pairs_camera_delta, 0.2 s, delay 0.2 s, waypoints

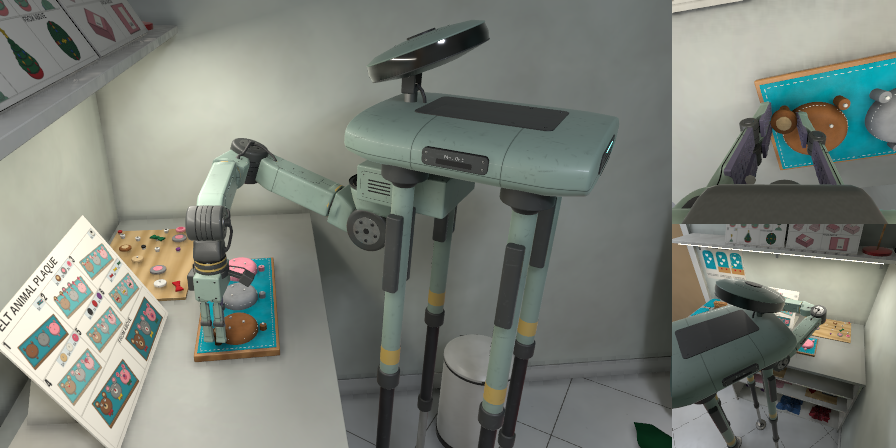R -251 220 1150, -1 90 43, 6 -43 90, 32. Base. Camera 752, 1 -90 -43

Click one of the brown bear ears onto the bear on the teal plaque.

position x=+0 y=-4 z=-2 rotation rx=-0.1 ry=+0.8 rz=+0.3 grip=-9 | base forward=+0 left=+0 turn_left=+0.0
